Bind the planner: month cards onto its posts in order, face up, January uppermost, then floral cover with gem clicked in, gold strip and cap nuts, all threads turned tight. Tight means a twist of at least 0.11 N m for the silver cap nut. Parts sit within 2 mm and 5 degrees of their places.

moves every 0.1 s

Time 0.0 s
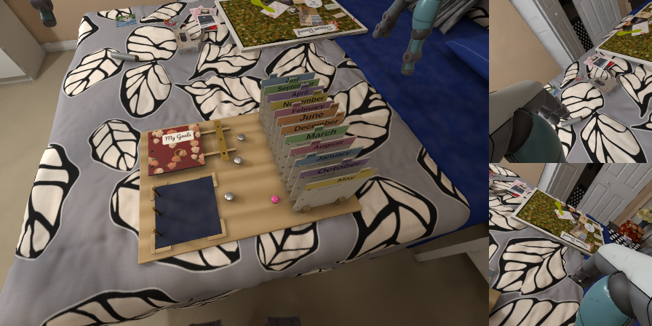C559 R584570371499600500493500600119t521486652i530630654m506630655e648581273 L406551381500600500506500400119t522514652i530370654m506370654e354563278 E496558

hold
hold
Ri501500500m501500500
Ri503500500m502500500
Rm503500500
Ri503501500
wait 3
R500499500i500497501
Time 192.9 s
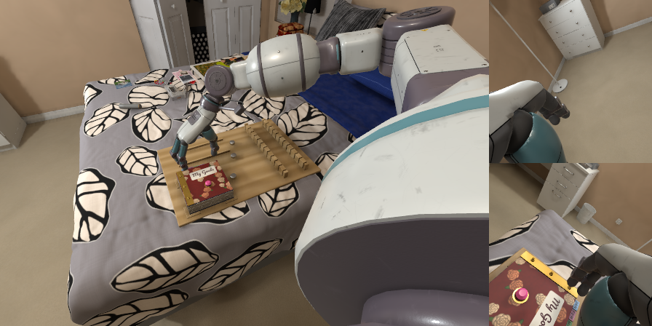C545 R464623384500600503415502448080t521509653i533613655m509607654e590538376 L322556236500600500586500450119t522514652i530370654m506370654e380577144 E440545

R551501549498486500500t500510500i500489500m500489500
R546504544498487500500t500510500i500489500m500489500
R539509538498489499500t500509500i500489500m500488500
R527518528499492499500t500508500i500489500m500488500
R517526518500495498500t500508500i500489500m500490500
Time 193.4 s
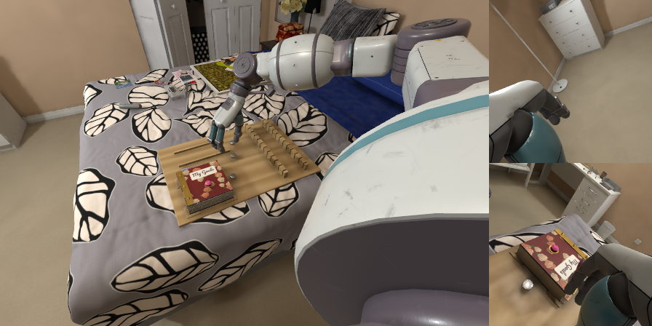C545 R484625403498600500427498432051t521523653i533597655m509591654e595541374 L322556236500600500586500450119t522514652i530370654m506370654e380577144 E440545

R510528510500496498500t500509500i500489500m500496500
R505523506t500499500i500499500
R503514503t500503499i500498499m500496499
R501505501501500500500t500501500i500497500m500498500
R501501500t500505500
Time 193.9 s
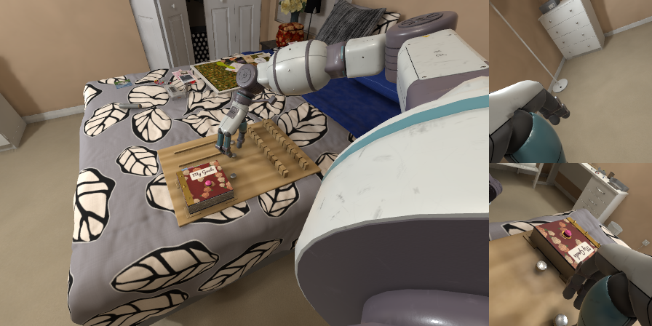C545 R488636407499600500430499429034t521530653i533587654m509582654e592540375 L322556236500600500586500450119t522514652i530370654m506370654e380577144 E440545

Ri500496500
Ri500499500m500499500
R500505501i500498500m500501500
R500511501
R500514501m500501500
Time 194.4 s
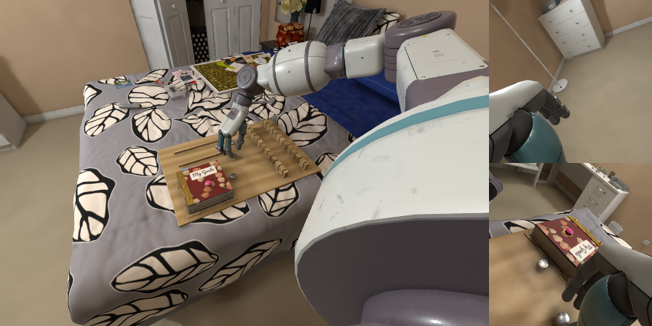C545 R489638407499600500430499429029t521533653i533583655m509583654e591539376 L322556236500600500586500450119t522514652i530370654m506370654e380577144 E440545

R500513501500501500500
R500511501
R500510500t500501500i500499500m500499500
R500507500t500505500i500495500m500496500
R500504500m500495500
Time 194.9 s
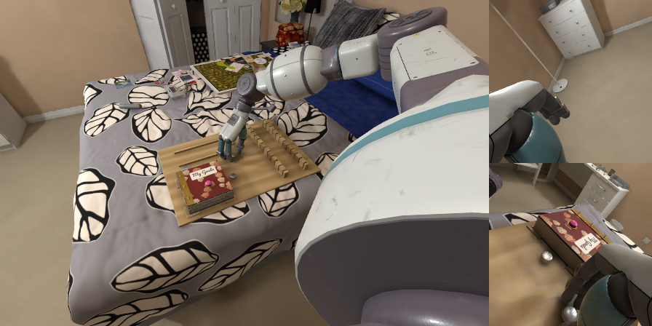C545 R488643408499600500429500429027t522534653i533581655m509582654e588539377 L322556236500600500586500450119t522514652i530370654m506370654e380577144 E440545

Rt500505500i500495500m500495500
Rt500506500i500495500m500495500
Rt500506500i500495500m500495500
Rt500507499i500495500m500495500
Rt500508499i500494500m500495500
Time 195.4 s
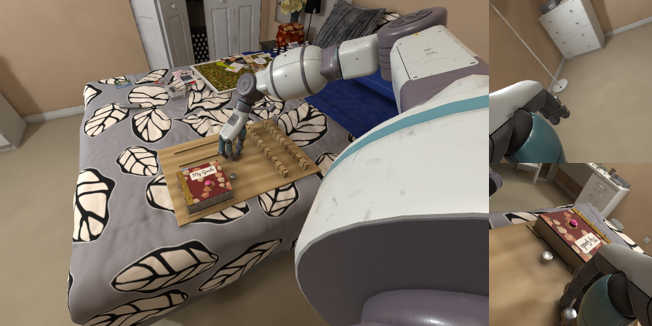C545 R488643408499600501429500429015t522538654i533573655m509574655e588539377 L322556236500600500586500450119t522514652i530370654m506370654e380577144 E440545

Rt500503499i500494500m500499500
Rt500509498i500497499m500498499
Rt501516495i499495497m499495497
Rt502523493i498493496m499491496
R500501500
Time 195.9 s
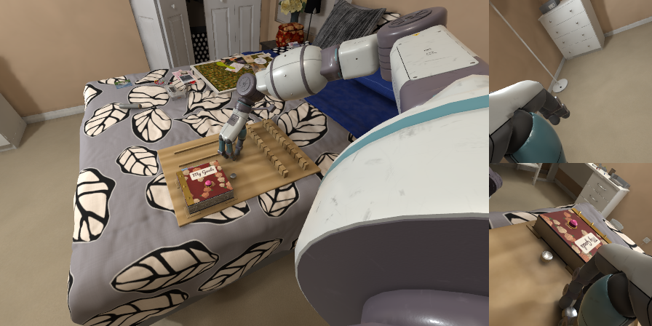C545 R488643408499600501429500429011t522541653i534571654m508573654e588539377 L322556236500600500586500450119t522514652i530370654m506370654e380577144 E440545

R500495499t502520494i498492497m500490496
R500488499
R499479499500496500500
R496471497500492500500
R490463493499483500500e491494503
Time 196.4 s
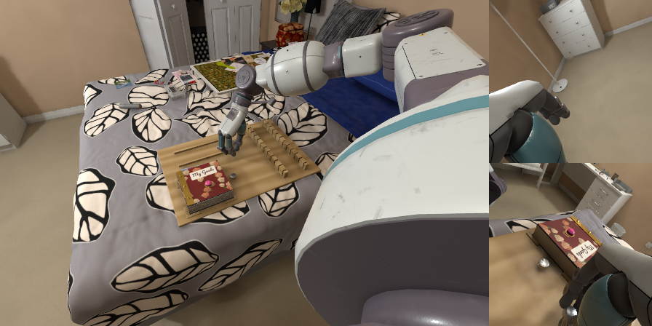C545 R488638407499600501432500427010t522541653i533571654m509574655e590539376 L322556236500600500586500450119t522514652i530370654m506370654e380577144 E440545

R485458488499474500500e479490509 Le500501501
R477468483499464499500e459483515
R471484478500458499500e444479519
R467496475499455499500e434479518
R466499474499454499500e432484515
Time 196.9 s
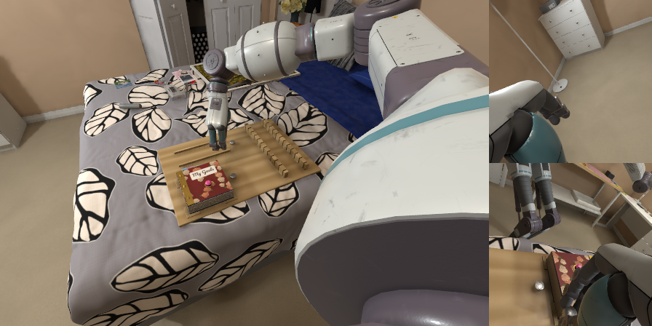C545 R477623398498600500489500401010t522541653i533571654m509574655e570531383 L322556236500600500586500450119t522514652i530370654m506370654e380577144 E440545

R467500473499454499500e433484510
R467501473500454499500e435485506
R466500473500455499500e434488503
R466500473500455499500
R467500474500455499500
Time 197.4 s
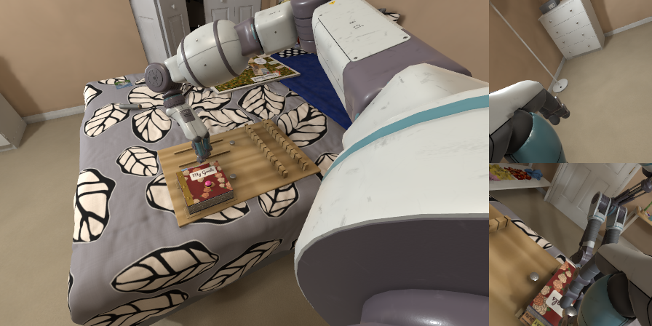C545 R462624386499600499558499418010t522541653i533571654m509574655e537525386 L322556236499600500586500450119t522514652i530370654m506370654e380578144 E440545

R468500474500456499500
R472503477501462499500
R477508481501469499500
R484512487500477500500t500518494m499489495
R489514491500483500500
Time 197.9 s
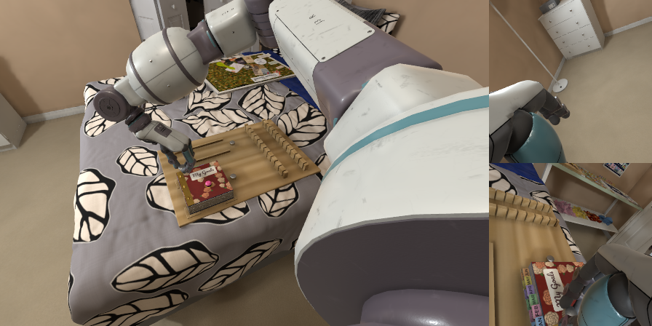C545 R447626374501600499597498476010t522541653i533571654m509573655e515522382 L322556236500600500586500450119t522514652i530370654m506370654e380578144 E440545

R494510496500491500500
R497505498
hold
hold
R500501500
R499503500
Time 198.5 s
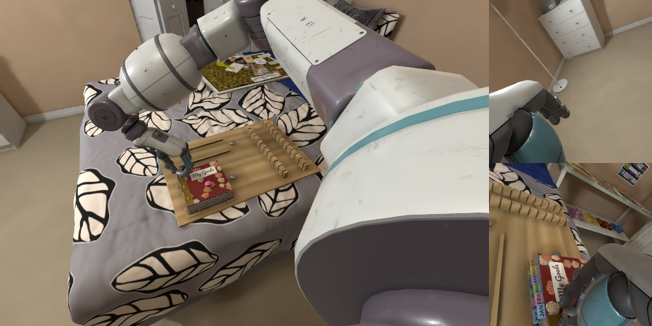C545 R445629373501600499599498484010t522541653i533571654m508573655e512523382 L322556236500600500586500450119t522514652i530370654m506370654e380578144 E440545

R499504500
R500504500
R501504500
R501504500
R500502500
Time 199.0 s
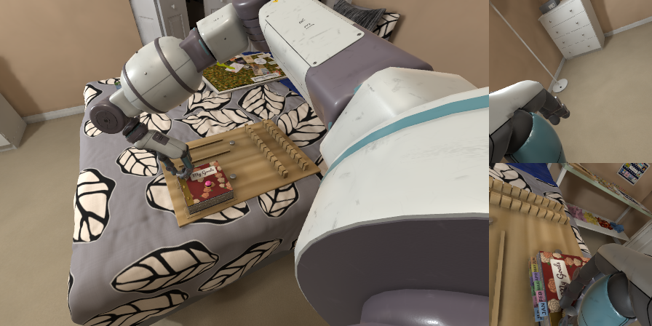C545 R445631373501600499599498484010t522541653i533571654m508573654e511524382 L322556236500600500586500450119t522514652i530370654m506370654e380578144 E440545

hold
hold
R500500500501524501500
R501500500501549501500t500516495i499493498m500491496
R502500501501562501500t500515496e534515509
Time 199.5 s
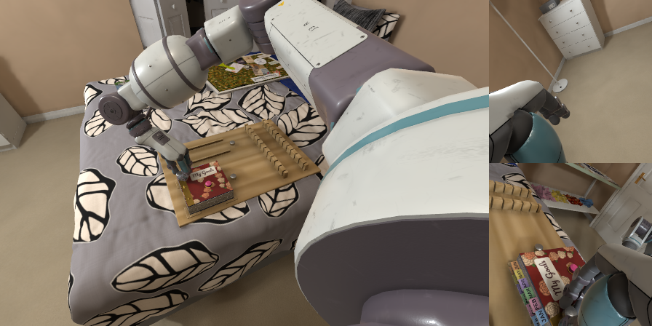C545 R445631373501600500583500444010t521541653i534571654m509574654e514525383 L322556236500600500586500450119t522514652i530370654m506370654e380578144 E440545

R501500501501563501500t500514496i499494498m500492496
R502500501500564501500
R501500501500564501500t501514496i499495498
R502500501500563501500
R502500501500562502500
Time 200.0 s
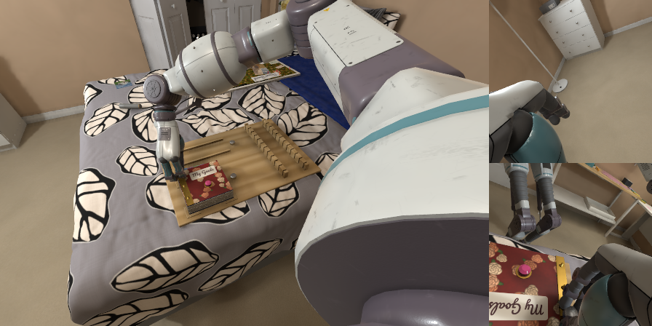C545 R445631372502600501498501400010t520541653i534570654m509574654e539529386 L322556236500600500586500450119t522514652i530370654m506370654e380578144 E440545

R502500501500559502500t502513496m500492497
R502500501500556502500
R501500501500548502500m499491496
R501500500500539502500m499491497
R501500500501532501500t501511497m499490496
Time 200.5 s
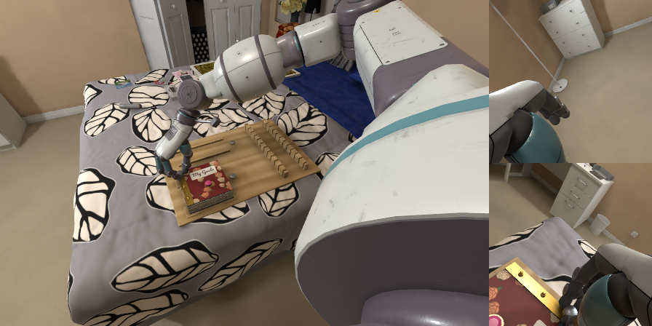C545 R446631372501600500417501444010t521542653i534571654m509575654e565529384 L322556236500600500586500450119t522514652i530370654m506370654e380578144 E440545

R500500501501530501500
R500500501501528501500
R501500501501527501500
R501500501501525501500
R501500501500524501500e513505497
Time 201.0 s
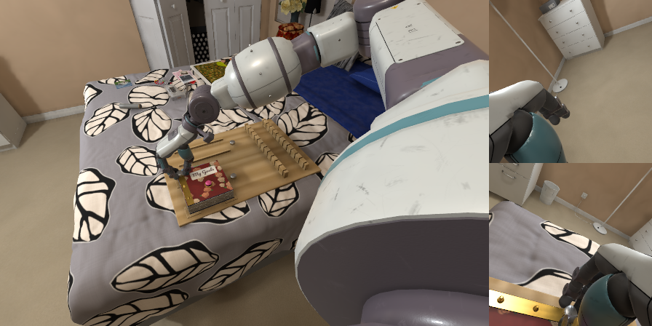C545 R446631372501600500401501487010t522542653i534572654m509574654e573527382 L322556236500600500586500450119t522514652i530370654m506370654e380578145 E440545

R501500501500524500500
R501500501501525500500
R500500500501527500500
R500500500501529500500
R500500501501529500500e495506502 Le501500500
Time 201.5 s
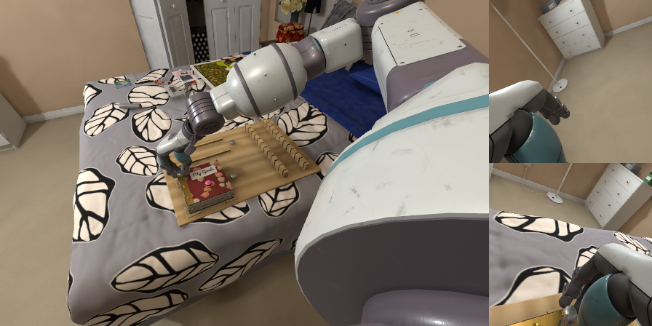C545 R446631372501600499404501528010t522542653i534572654m509574654e575529382 L322555236500600500586500450119t522514652i530370654m506370654e380577145 E440545

R500500501502530501500
R500499501502534501500
R500499501501540500500
R500500500501545500500
R499500500501551499500
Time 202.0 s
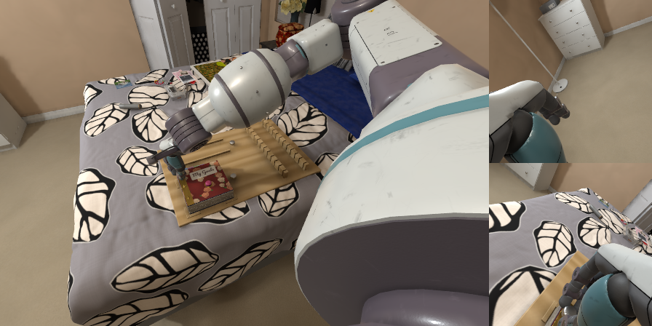C545 R446631372499600499448501585010t523541653i534572654m508573654e562529384 L322556236500600500586500450119t522514652i530370654m506370654e380578145 E440545

R499500500502556499500e430493507
R499500501502560499500
R500500501501562499500t498513496m500493497
R500499501501562498500
R500499500500560498500t499511497i499496499m500495498
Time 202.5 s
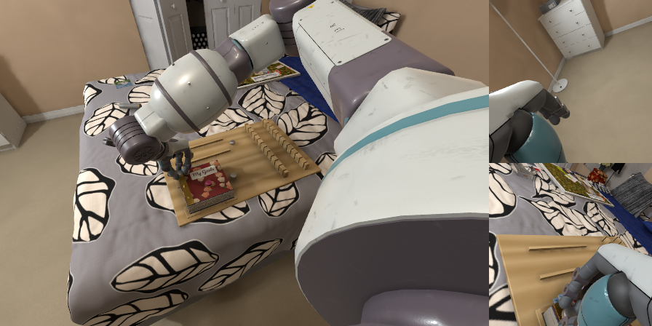C545 R445631372499600500549500587011t521540654i534570654m509573654e530527385 L322556236500600500586500450119t522514652i530370654m506370654e380578145 E440545

R499499499500542498500t500504499i499499499m500498499e464497495
R500500500500519499500t501500500i500501500m499500500
R500499500500505499500t501499500e491491498
Rt501499500i500501500m500500499
Ri500501500m500501500
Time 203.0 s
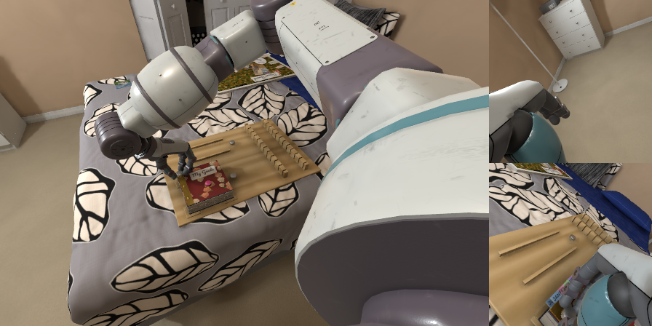C545 R445631372500600500572500570014t522538654i534572654m508574654e520526384 L322556236500600500586500450119t522514652i530370654m506370654e380578145 E440545

Rt500498500i500502500m500503500
Rt500494500i500508500m500507500
Rt500496500i500509500m501507500
Rt500498499i499506500m501504500
Rt499501499
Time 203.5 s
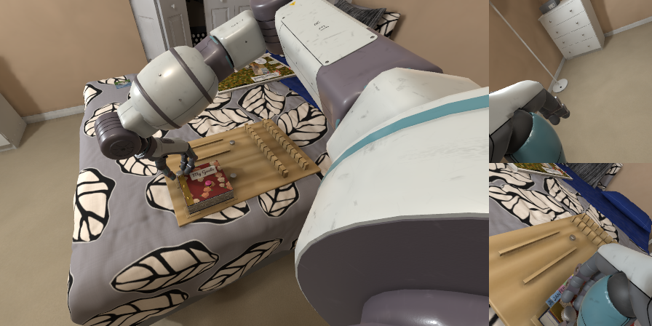C545 R445631372500600500571500570026t522534653i534581654m509581654e520526384 L322556236500600500586500450119t522514652i530370654m506370654e380578145 E440545

R500500500500489500500
R501500500500465500500
R502499500500446500500e541493505
R503499500499438500500
R503500500499438501500
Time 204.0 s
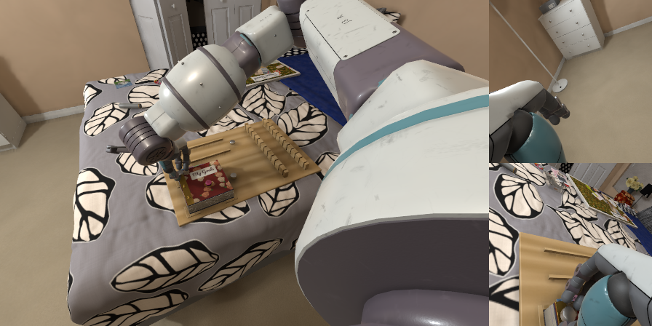C545 R446631372502600500505500600025t521535653i533581654m509581654e533523385 L322555236500600500586500450119t522514652i530370654m506370654e380578145 E440545

R501499500499438501500
R501500500499441501500
R501500500499447501500
R501500500499452502500
R500499501499458502500e545514492
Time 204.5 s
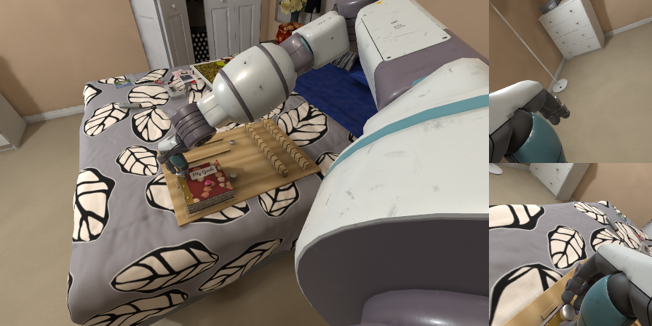C545 R446631372502600501427501568025t521535653i533581654m509581654e564525384 L322555236500600500586500450119t522514652i530370654m506370654e380578145 E440545

R500500501499464501500
R501501501498469501500
R500501501498471501500
R500500501498472501500
R499499501499474500500
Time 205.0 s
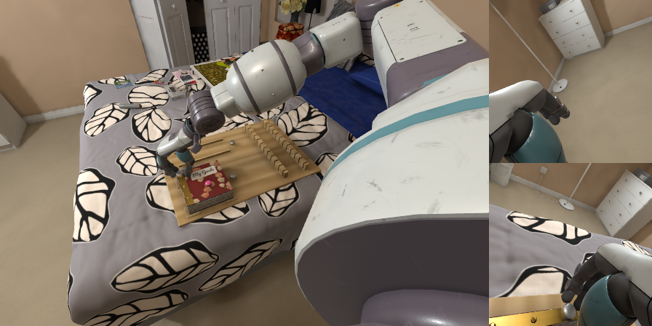C545 R446631372501600500401501513025t521535653i533581654m509581654e573526382 L322556236500600500586500450119t522514652i530370654m506370654e380578145 E440545

R499499501499477500500
R499499501499479500500
R500500501499480500500
R500500501499480500500e497510502
R500501500499478500500e501517502
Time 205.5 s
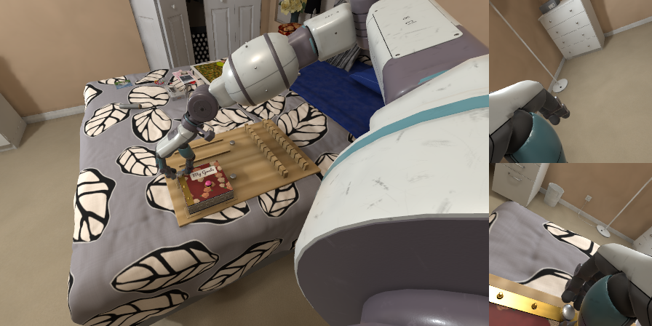C545 R446631373501600500403501476025t521535653i533581654m509581654e570523382 L322556236500600500586500450119t522514652i530370654m506370654e380578145 E440545

R501501501499475500500 Le499498499
R499500500500473500500e487510504
R497498500500472500500
R500501499499471500500
R499500501499463500500
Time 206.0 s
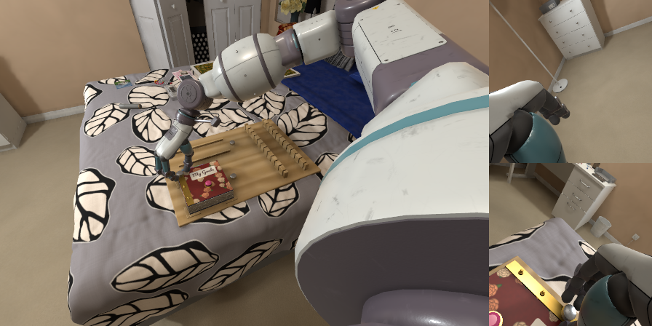C545 R446631373500600500426500433025t521535653i533581654m509581654e564528384 L322556236500600500586500450119t522514652i530370654m506370654e380577144 E440545

R499500501499455499500
R498500500499447499500
R498501500500442499500
R498500500500438499500
R499499500500437498500
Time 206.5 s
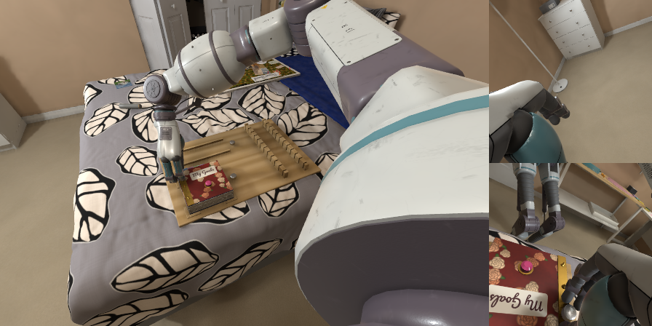C545 R445631373499600499515500401025t521535653i533581654m509581654e537527386 L322556236500600500586500450119t522514652i530370654m506370654e380577144 E440545

R499500500500437498500
R499500499501437498500
R500499500501437499500t500502500i500498500m500498500
R500499500502436499500t500504500i500496500m500496500
R500499501502448499500m500496500
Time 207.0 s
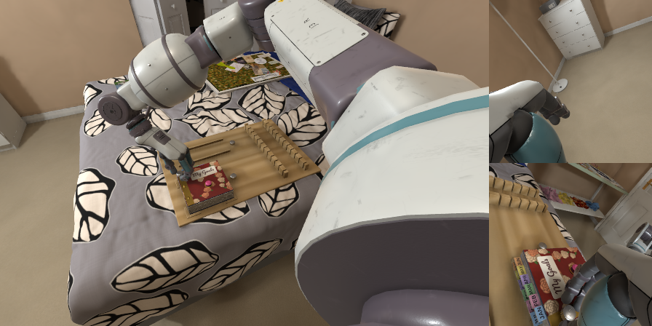C545 R445631372499600498591500459022t521537653i533579654m509579654e514523382 L322556236500600500586500450119t522514652i530370654m506370654e380577144 E440545

R500499501502471499500t500503500i500496500m500496500
Rt500503500i500496500m500496500
Rt500500501i500496500m500496500
Rt500498500i500495500m500495500
Rt500501500i500499500m500501500
R500499500501502500500t501506498i500499499m500499499
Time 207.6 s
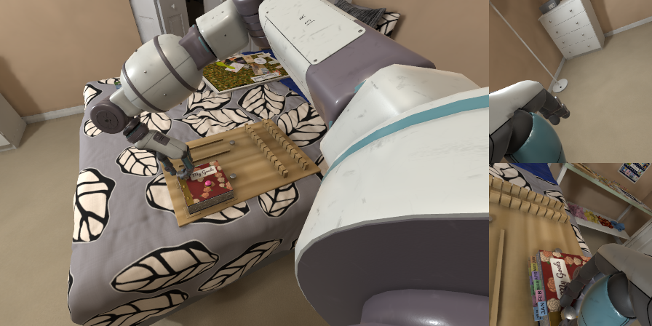C545 R445631372500600500599500483015t521537653i534574655m509573655e511521381 L322556236500600500586500450119t522514652i530370654m506370654e380577144 E440545

R499500501501522500500t501511497i499497498m500497498
R500500501500545500500t501511497i499495498m500495498
R500501502500560500500t501508498
R501500501500563501500t501508498
R501500501500563501500t501509498i499494499m499494498
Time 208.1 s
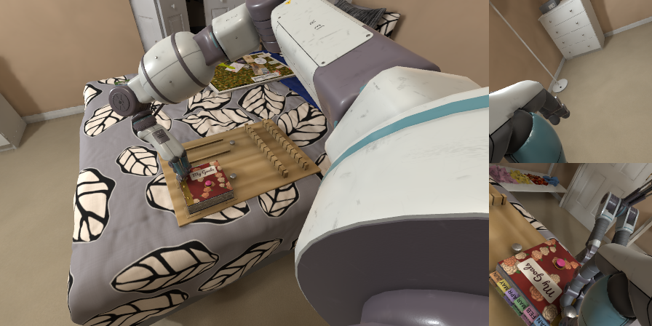C545 R445631372501600501562500421012t521541652i533574654m509574654e520525384 L322556236500600500586500450119t522514652i530370654m506370654e380577144 E440545

R501500501500563501500t501510497i499494498
R501501502500564501500
R501501502500563501500
R501500501500560502500
R502500501500556502500
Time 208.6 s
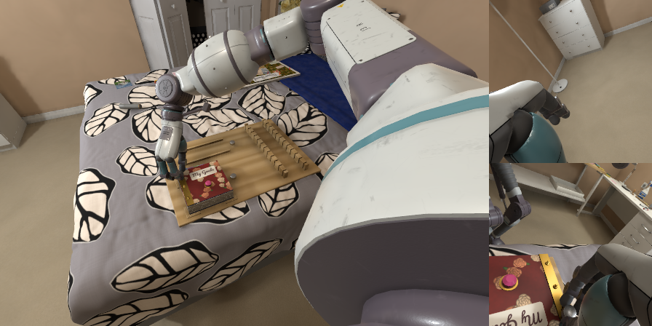C545 R445631373502600501468501405012t521541652i534574654m509573654e549527386 L322556236500600500586500450119t522514652i530370654m506370654e380577144 E440545

R501500501500549502500
R501500501500539502500
R501500501501532501500
R501500501501530501500e523500495
R501500500501529501500
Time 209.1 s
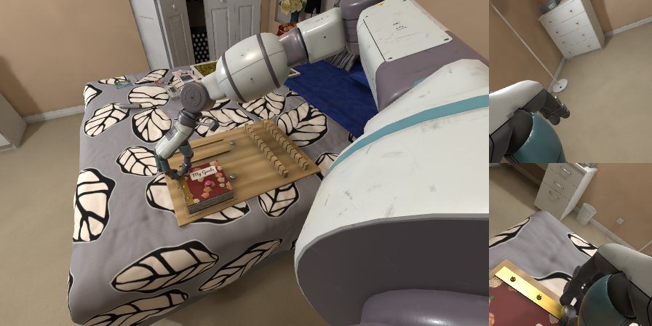C545 R446631373502600500413502451011t521542652i534574654m508573654e567526383 L322556236500600500586500450119t522514652i530370654m506370654e380577144 E440545

R501500500501526501500
R500500500501522501500e506485497
R500500500501520501500e500483498
R501500500501520501500e500486498
R501500500500521500500
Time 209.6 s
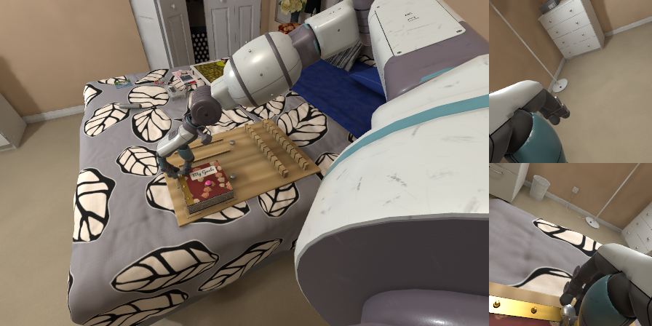C545 R446631373501600500400501495011t521542652i534575654m508572654e570520382 L322556236500600500586500450119t522514652i530370654m506370654e380577144 E440545

R501500500500522500500
R500500500501525500500
R500500500501528500500
R500500500501530500500
R500499501501531501500
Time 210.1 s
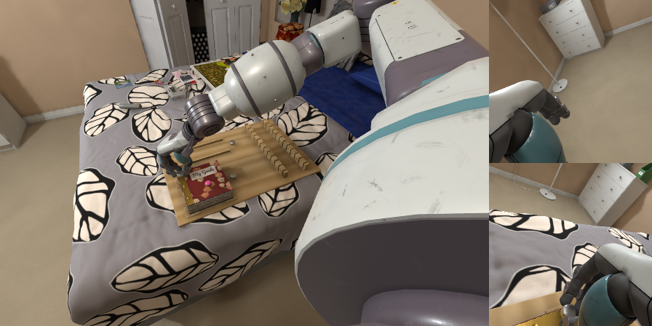C545 R446631372501600499408501539011t521542652i534575654m508572654e571525382 L322556236500600500586500450119t522514652i530370654m506370654e380577144 E440545

R500499500501536501500
R499499500501542500500
R499500500501547500500
R499500500501552500500
R499499500501557499500t502510498i498493498m500499499
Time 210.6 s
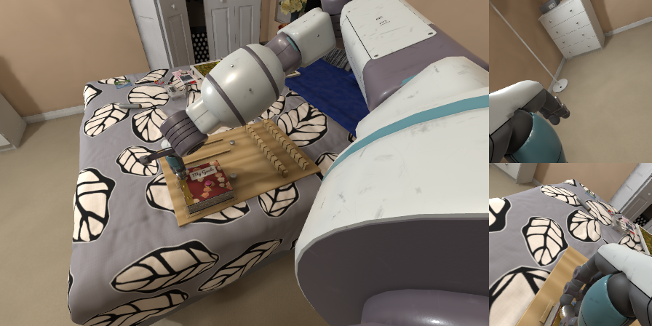C545 R446631372499600499460500592011t521541652i534574654m508570653e553523385 L322556236500600500586500450119t522514652i530370654m506370654e380577144 E440545

R498499500501561499500e424496500
R498500500501562498500
R499500500500563498500
R499500500500558498500t502509498i500496499
R499500500500537498500t501503500i500499500m500499500
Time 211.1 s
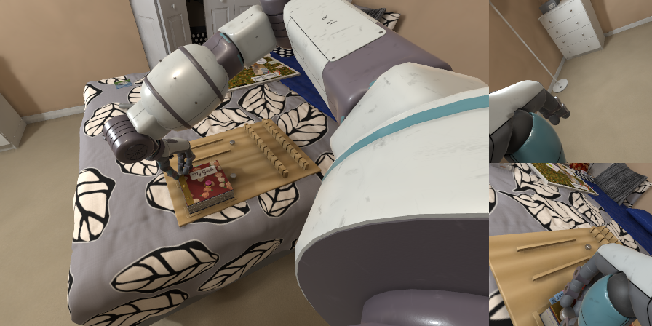C545 R446631372499600500561501579012t520540653i533573654m508571653e522523384 L322556236500600500586500450119t522514652i530370654m506370654e380577144 E440545

R499500500500516499500t501500500i500501500m500501500
Rt501499500
Rt501499500i500501500
Rt501499500i500501500m500501500
Rt501497500i500504500m500504500
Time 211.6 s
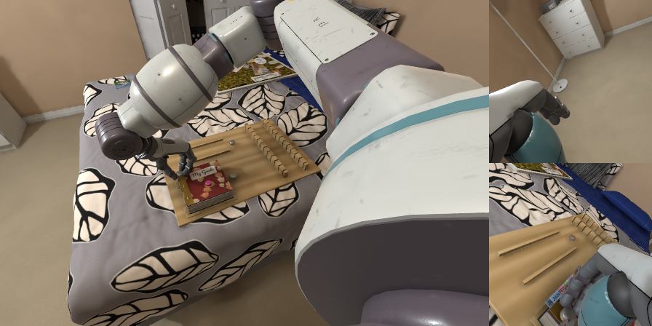C545 R445631372500600500571500570015t520537653i533575654m508572653e519523383 L322556236500600500586500450119t522514652i530370654m506370654e380577144 E440545

Rt501496500i500505500m500505500
Ri500503500
R501500500500494500500t500499500i500502500m500503500
R501500500500473500500t500501500i500501500m500503501e518497503
R501500501500451500500
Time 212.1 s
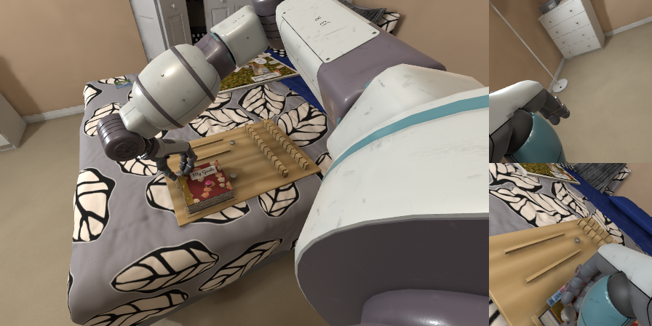C545 R446631372500600500560500580024t521534653i533579654m508578653e522523384 L322556236500600500586500450119t522514652i530370654m506370654e380577144 E440545

R502500500499440500500t501501500i500501500m501502501
R502500500499437500500e562498504
R502500500499438501500
R501500500500440501500m500501500
R501500500499445501500
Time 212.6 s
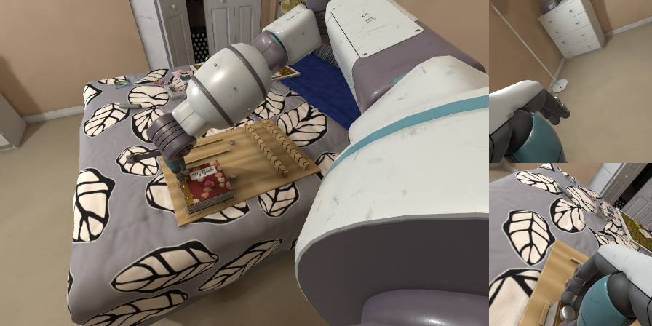C545 R446631372502600500459501591024t521535653i533580654m509580654e551522385 L322556236500600500586500450119t522514652i530370654m506370654e380577144 E440545

R501500501499449501500
R501500501499454502500e553513492
R501500501499461502500
R501500501498467501500
R499500501498470500500e510497497
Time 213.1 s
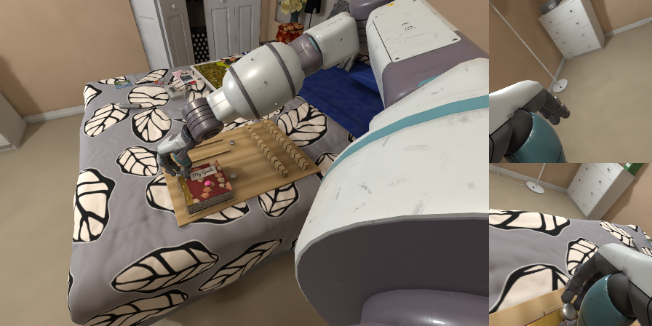C545 R446632372501600501408501538025t521535653i533580654m509581654e571526382 L322556236500600500586500450119t522514652i530370654m506370654e380577144 E440545

R499500501499471501500
R499500501499475501500e492480499
R500499501499480500500
R500499501499482500500
R499500501499482500500
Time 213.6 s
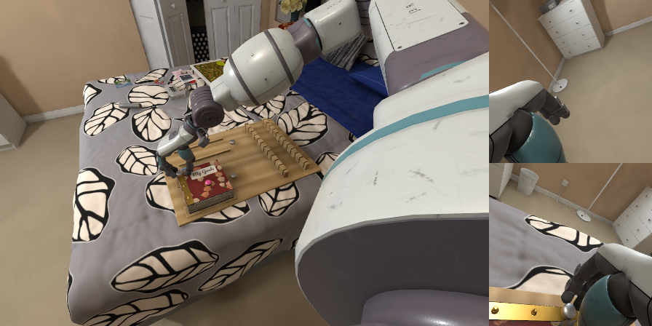C545 R446631373501600500400501500025t521535653i533580654m509581654e568516381 L322555236500600500586500450119t522514652i530370654m506370654e380577144 E440545

R499500501499482500500e497505502
R500501500500482500500e506524503
R501501501499481500500e508529503
R501500500499477500500
R500499500499473500500
